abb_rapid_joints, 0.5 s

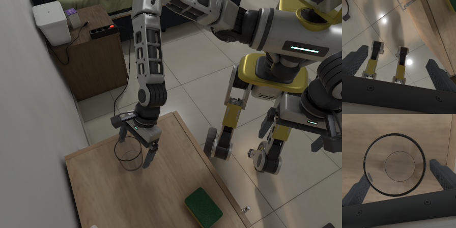R joints -34 132 6 109 -97 38 -102, 477 -413 853, 41 -21 -89, -47 -88 0, 110. L joints 125 8 -103 85 -55 86 -108, 403 -23 1012, 0 0 -100, 0 -100 0, 110. Torso joints 308. Camera 732 -208 1471, -56 -18 -81, -31 95 0
T_ROB_R: MoveAbsJ [-33.9,131.8,5.8,108.9,-97.5,37.5,-102.1], vmax, fine, tool0;
T_ROB_R: g_MoveTo 109.7;
T_ROB_L: MoveAbsJ [124.8,8.3,-103.3,85.2,-55.1,86.4,-108.2], vmax, fine, tool0;
T_ROB_L: g_MoveTo 110.0;
Set_torso [308.0];

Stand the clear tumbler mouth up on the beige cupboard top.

T_ROB_R: MoveAbsJ [-12.6,131.5,3.7,116.0,-83.7,49.8,-112.4], vmax, fine, tool0;
